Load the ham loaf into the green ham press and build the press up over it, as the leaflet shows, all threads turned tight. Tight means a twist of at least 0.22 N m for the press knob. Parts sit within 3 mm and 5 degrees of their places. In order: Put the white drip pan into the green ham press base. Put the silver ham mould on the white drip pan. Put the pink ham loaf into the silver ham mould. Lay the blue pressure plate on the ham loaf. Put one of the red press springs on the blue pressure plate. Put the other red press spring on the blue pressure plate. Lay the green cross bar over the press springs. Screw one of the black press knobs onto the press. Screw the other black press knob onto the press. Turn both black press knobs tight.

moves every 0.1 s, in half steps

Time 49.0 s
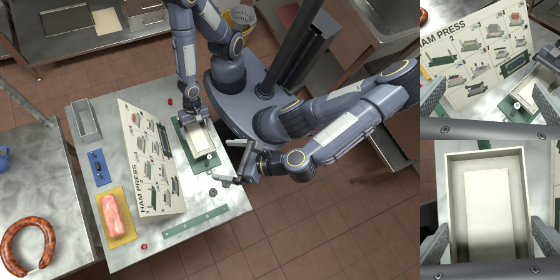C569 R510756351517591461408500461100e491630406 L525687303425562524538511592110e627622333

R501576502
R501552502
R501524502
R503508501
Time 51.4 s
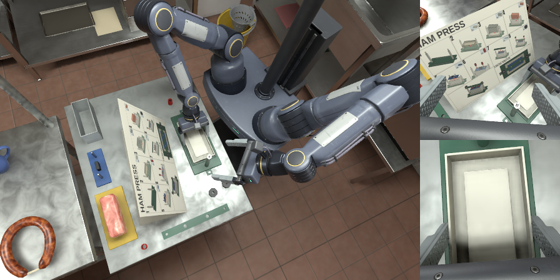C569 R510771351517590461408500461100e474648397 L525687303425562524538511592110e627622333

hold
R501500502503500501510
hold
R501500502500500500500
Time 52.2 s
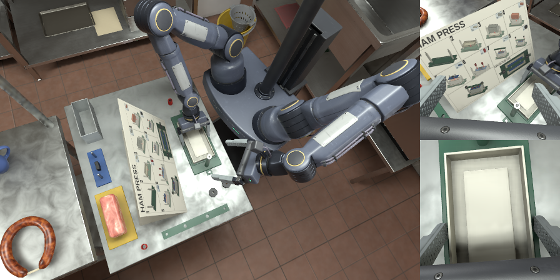C569 R510771351517591461408500461110e474648397 L525687303425562524538511592110e627623333

R501480502
R501460502
R492434506
R481412512
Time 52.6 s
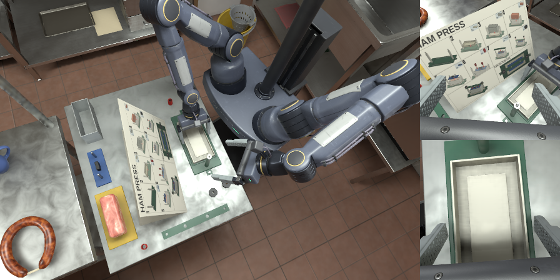C569 R509763351517591461408500461110e481639401 L525687303425562524538511592110e627623333

R467398519
R458394523
R446394527
R439398530500500500482
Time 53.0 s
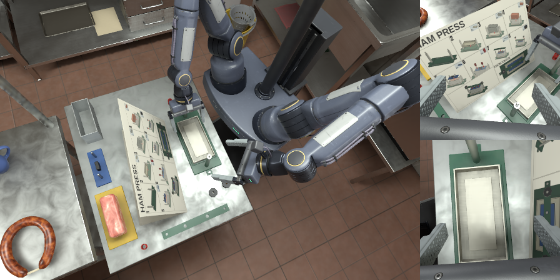C569 R500741356517590461408500461110e501623421 L525687303425562524539511592110e627622333

R431404532
R424408531
R415414531
R411422531
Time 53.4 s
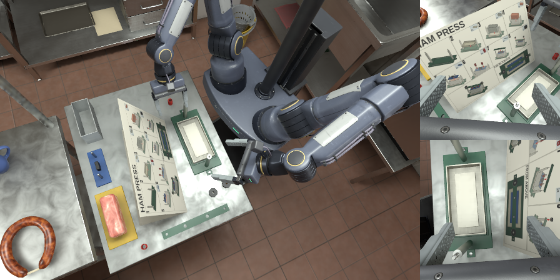C569 R484721362517590461408500461092e510620436 L525687303425562524539511592110e627622333

R404428528
R401436525
R395444523
R390454522
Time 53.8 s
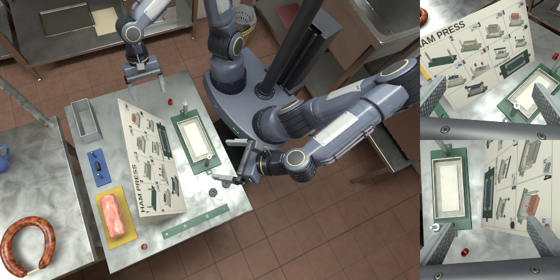C569 R463707368517591461408500461092e508621436 L525687303425562524538511592110e627622333

R383468516e446516460
R385482511
R382498506496500500500
R385516497492500497500
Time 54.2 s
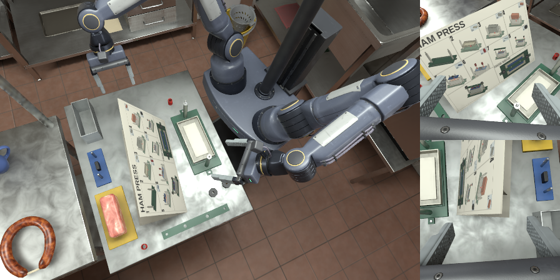C569 R437702370517590460408500461092e494626426 L525687303425562524538511592110e627622333

R389536493492500497500
R396552489490502498500
R406568487487502497500
R418580488489500496500
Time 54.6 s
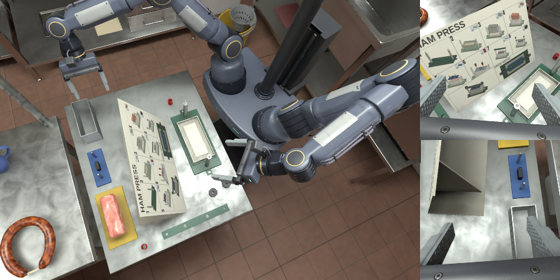C569 R414713368520586454408501461092e475641417 L524687303425562524538511592110e627623333

R424594487489500496500
R436598488490500498500
R446596491493502499500
R457586495494502501500
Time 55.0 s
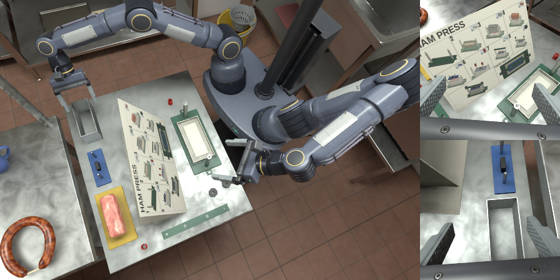C569 R399734366523583449408501460092e459663413 L524687303425562524538511592110e627623333

R470566497
R479546499
R490522498
hold
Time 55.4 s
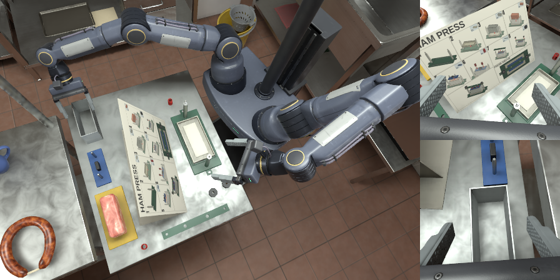C569 R394745365522582447408500461092e455675412 L524687303425562524538511592110e627623333

R502498499500500500500
hold
hold
R503498501
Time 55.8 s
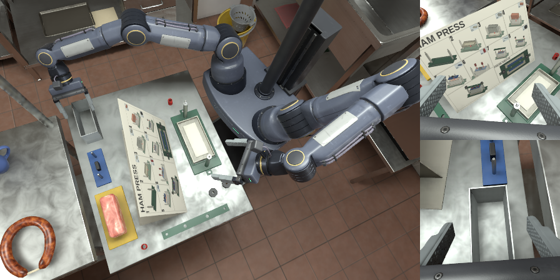C569 R394745365523582447408500461092e455675412 L524687303425562524538511592110e627623333

hold
R503508501
R504528500
R504548500500500500488
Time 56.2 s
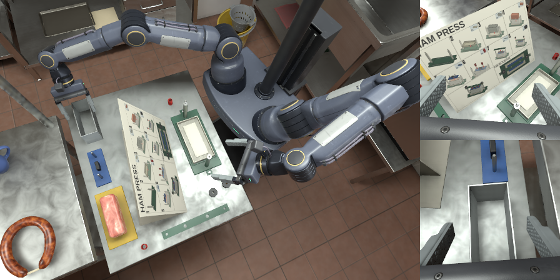C569 R395749365523582447408500461092e454676412 L525687303425562524538511592110e627623333

R502560499
R503560501
R503546501
R501524502
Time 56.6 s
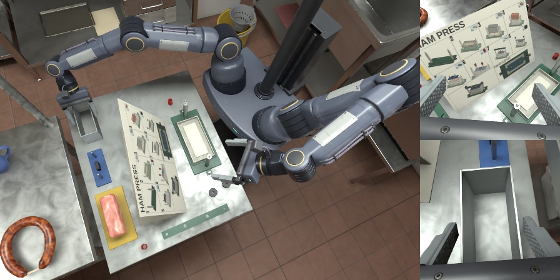C569 R395760365523582447408500461080e453683412 L524687303425562524538511592110e627623333

hold
R503500501
R503498501500500500482
hold
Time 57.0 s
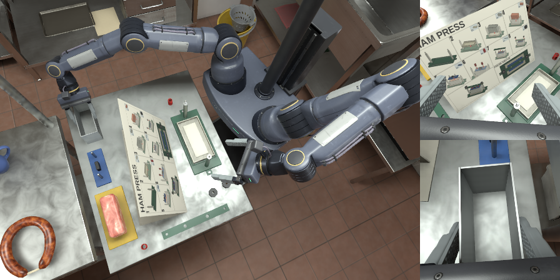C569 R395761365523582447408500461068e453684412 L525687303425562524538511592110e627623333

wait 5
R502498499
hold
R504498498
hold
hold
hold
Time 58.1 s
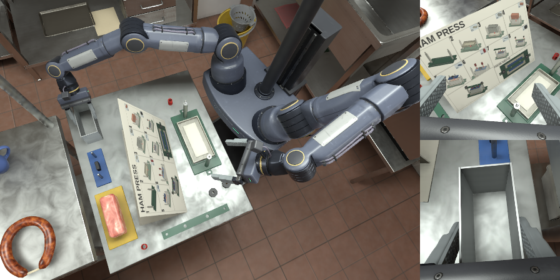C569 R395761365523582447408500461068e453684412 L524687303425562524538511592110e627623333

R503478501
R503454501
R503422501
R503398501
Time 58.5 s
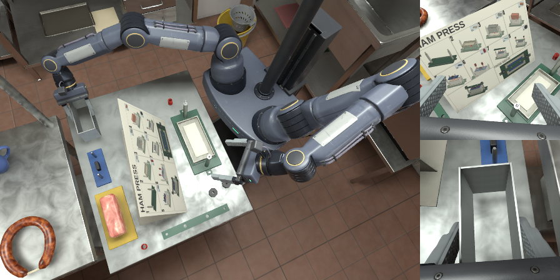C569 R395750365523582447408500461068e454678412 L524687303425562524538511592110e627623333

R503378501
R503372501
R504374503
R508372503
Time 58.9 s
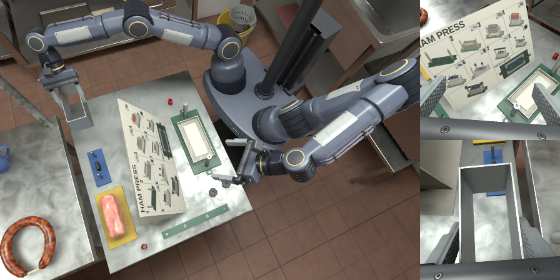C569 R395723365523582447408500461068e458667413 L524687303425562524538511592110e627623333

R527380500
R547386495
R567394491
R581404488
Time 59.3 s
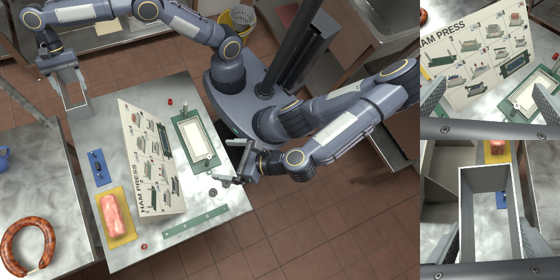C569 R406700364522582447408500461068e466651415 L524687303425562524539511592110e627623333

R596418486
R606428483
R612444482
R614456483
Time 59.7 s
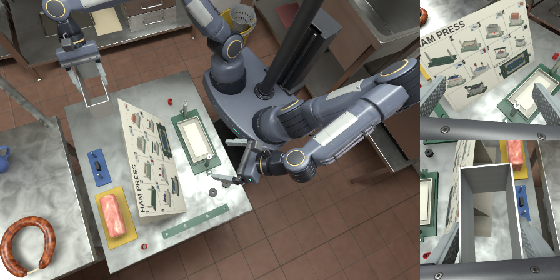C569 R428687360522582447408500461068e484632421 L525687303425562524539511592110e627623333

R621468482
R623478483
R623490481
R621500482
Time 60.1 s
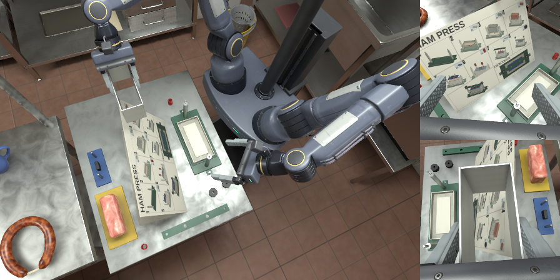C569 R455684356522582447408500461068e502622431 L525687303425562524539511592110e627622333

R620512485
R620522485
R620534485
R616542486
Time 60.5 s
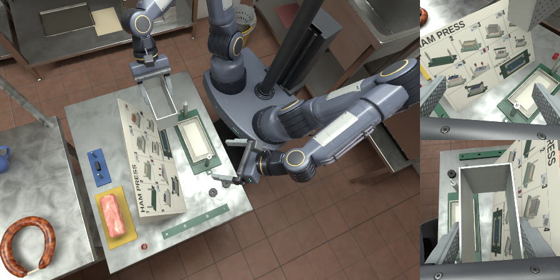C569 R480690352522582447408500461068e512620442 L525687303425562524539511592110e627622333

R609554490
R603566491
R595578493
R582586495
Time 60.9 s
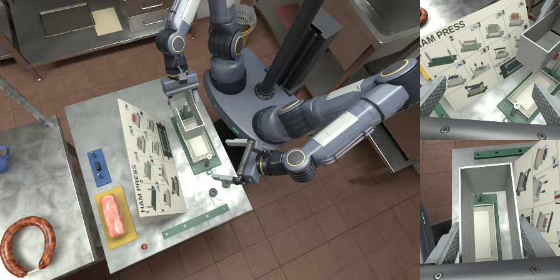C569 R501706350522582447408500461068e515620445 L525687303425562524538511592110e627622333

R568600497
R551608499
R530616503
R512618505
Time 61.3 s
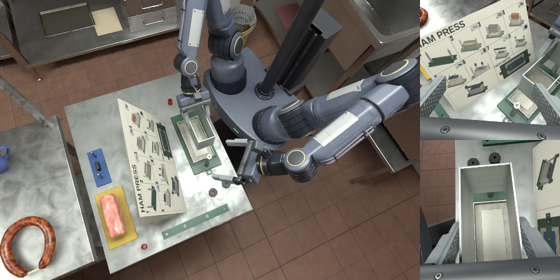C569 R511730349523582447408500461068e507621432 L525687303425562524538511592110e627622333

R500606504
R497596504
R497576504
R500552504
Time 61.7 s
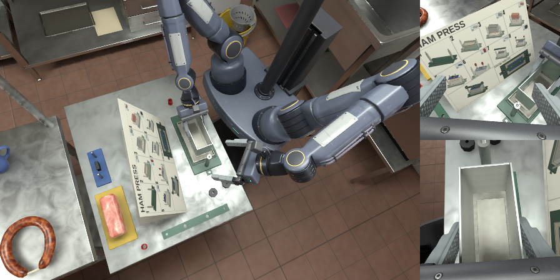C569 R510749350523582447408500461068e481635422 L524687303425562524538511592110e627623333

R501524502
hold
hold
hold
R501498502
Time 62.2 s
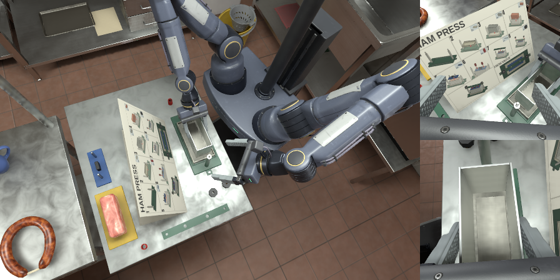C569 R510751350523582447408500461068e475640422 L525687303425562524538511592110e627622333

R501502502
R502506504
R502506504
R502506504
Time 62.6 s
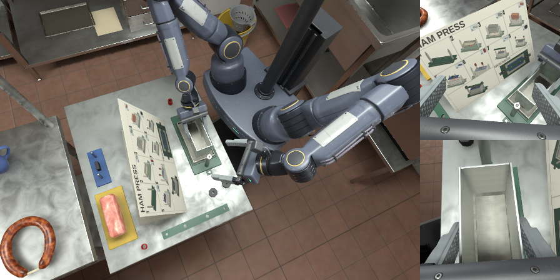C569 R510752350523582447408500461068e473642422 L525687303425562524538511592110e627622333

R501508502
R501508502
R501508502
R501508502
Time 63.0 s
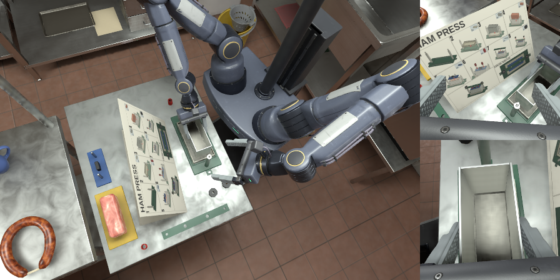C569 R510754350523582447408500461068e470645422 L525687303425562524538511592110e627622333

R504508503
R501508502
R501508502
R501508502
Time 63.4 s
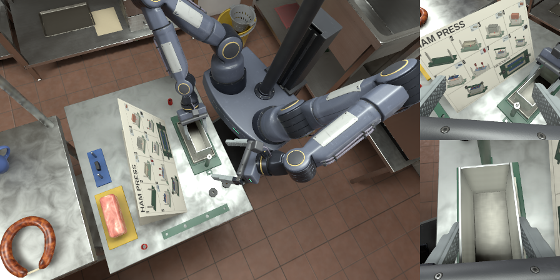C569 R510757350523582447408500461068e467649422 L525687303425562524538511592110e627622333

hold
R501498502
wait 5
R501498502500500500512
hold
hold
hold
hold
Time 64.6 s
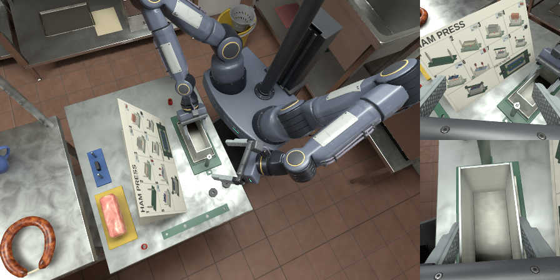C569 R510757350523582447408500461068e467650422 L525687303425562524538511592110e627622333

hold
hold
hold
hold
R503484501
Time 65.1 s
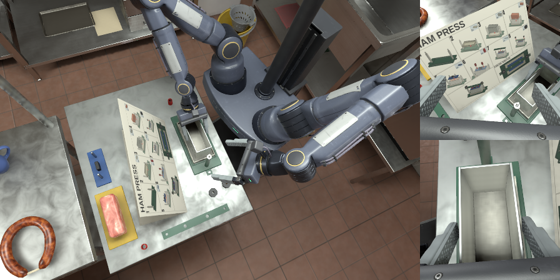C569 R510757350523582447408500461080e467650422 L525687303425562524538511592110e627622333

R503464501
R497436508
R491412518
R479400538496500500500
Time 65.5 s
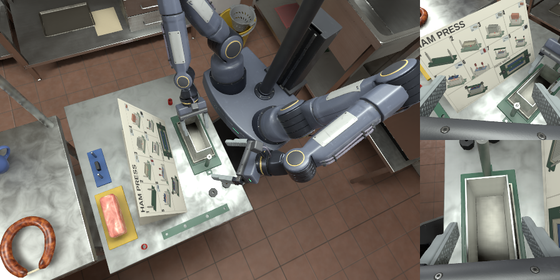C569 R509744352523582447408500461080e486631424 L524687303425562524538511592110e627622333

R464402558492500497500
R451418581494500496500
R443432591496500496500
R442442594496500497500
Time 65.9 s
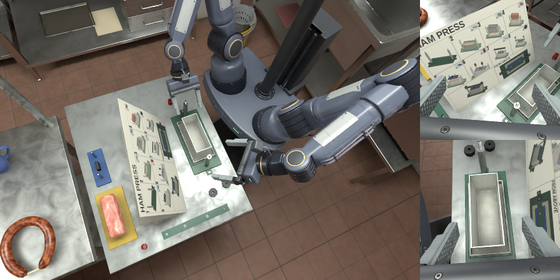C569 R500726367524578443408500461080e512621444 L525687303425562524539511592110e627622333

R444454589497500499500
R455468572497500499500
R469482549
R481490530
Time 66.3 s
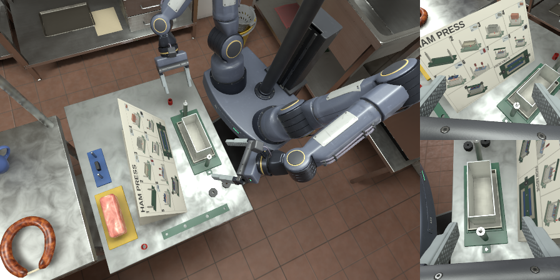C569 R490718382525576440408500461080e523621451 L525687303425562524539511592110e627622333

hold
hold
hold
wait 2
R500500500
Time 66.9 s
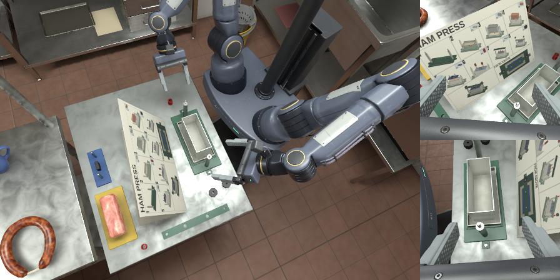C569 R489717383525577441408500461080e523621451 L525687303425562524538511592110e627622333

R498502501
hold
hold
hold
B500500499
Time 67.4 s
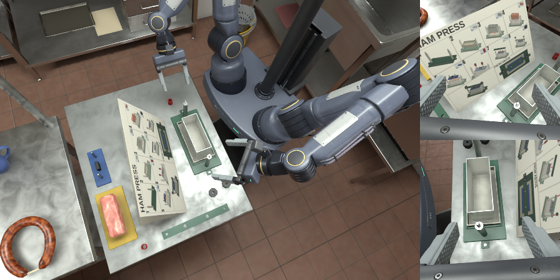C569 R489718383525577441408500461080e522621451 L525687303425562524538511592110e627622333

B499503493
B497506484
B495511473
B493514464
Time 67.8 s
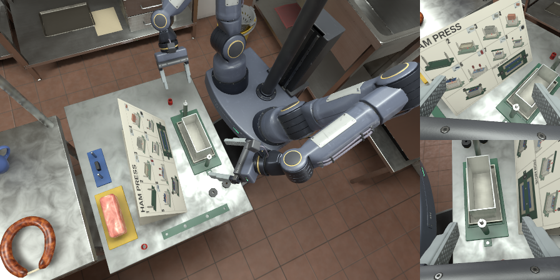C569 R491718386522577440406500465080e527621452 L523687305426562527543511590110e627622329

B492518454
B491521445
B490524439
B488527431
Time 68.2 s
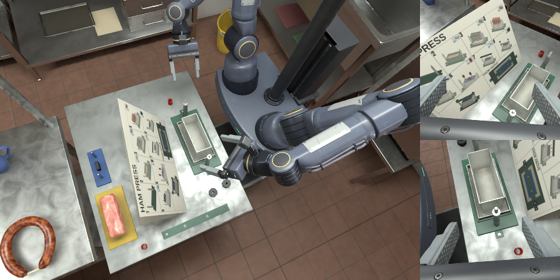C569 R499718395512577437402500481080e546621454 L518687310432562539556511582110e624622317

B488528428
B488530424
B487531421
B487532418
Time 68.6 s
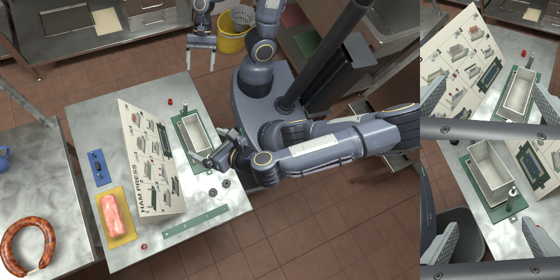C569 R513718405498577436400500503080e572621453 L512687318442562553573511567110e617622302

B487532419
B487531421
B488529425
B489527430
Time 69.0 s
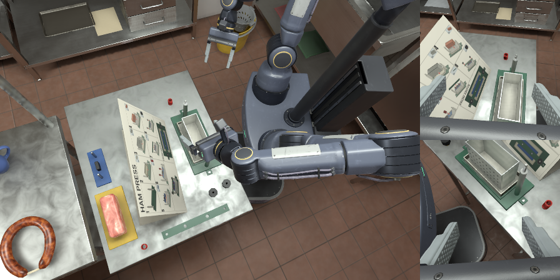C569 R530718412483577438404500527080e598621445 L508687327456562565587511548110e606622287

B489526434
B490523442
B491520450
B493516459
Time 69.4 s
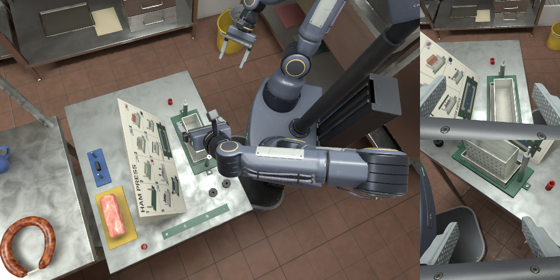C569 R543718415472577442410500543080e616621434 L507687335469562572594511532110e596622278

B494512468
B496508477
B498504488
hold
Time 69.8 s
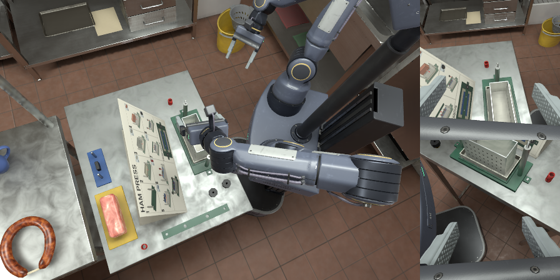C569 R548718415468577445413500550080e622621430 L506687338474562574596511525110e592622275

hold
hold
hold
L485496487
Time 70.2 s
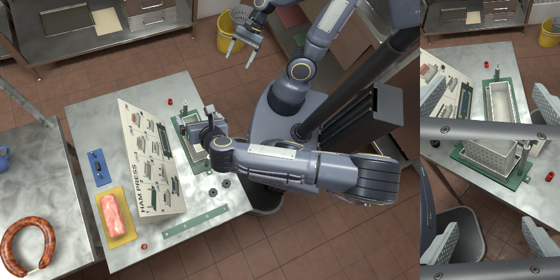C569 R548718415468577445413500550080e622621430 L506687339474562574596511525110e592622275

L465494471
L441494454
L420496439
L408498428
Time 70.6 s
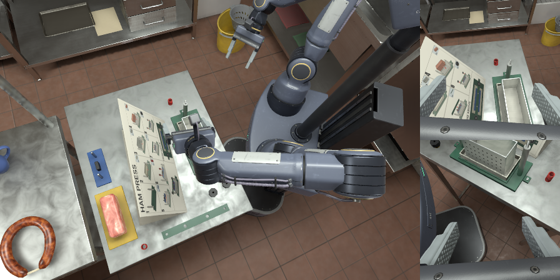C569 R548718415468577445413500550080e622621430 L494686329474562574596511525110e582621278

L403502423500500500470
L400506421
L401512422
L403518423
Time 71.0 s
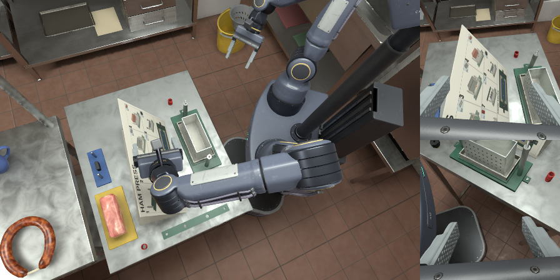C569 R548718415468577445413500550080e622621430 L473687312475562574596510524093e560623281

L405524422
L406532420
L412538423498498501500
L416550421495494498500
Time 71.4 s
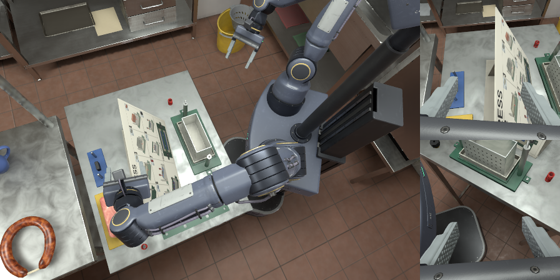C569 R548718415468577445413500550080e622621430 L452694296475562574596510524080e537635280

L419564424492490493500
L429576430488488490500
L440588434487486488500
L453602438487484487500
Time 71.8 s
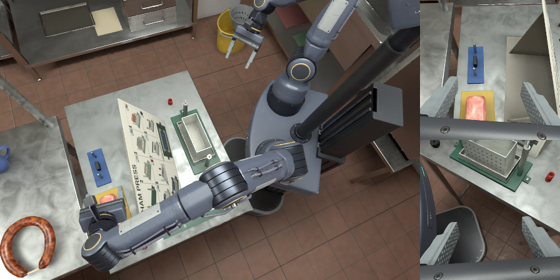C569 R548718415468577445413500550080e623621430 L437711280475569567595505531080e520653276

L467610447487484487500
L481604462488488490500
L491592478493492495500
L499570489
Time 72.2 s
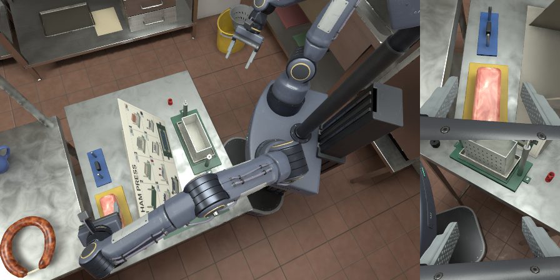C569 R548718415468577445413500550080e623621429 L432734271475576560592500538080e512669273

L501546497
L503522501
hold
hold
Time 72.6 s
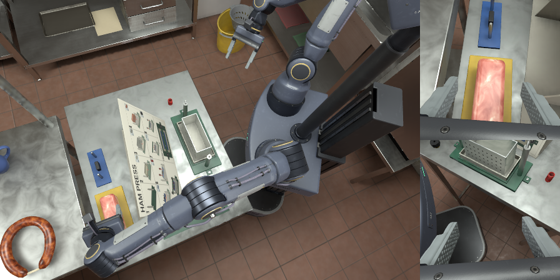C569 R548718415468577445413500550080e623621430 L432741271475576559592500539080e511671273

hold
hold
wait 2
L504496503
hold
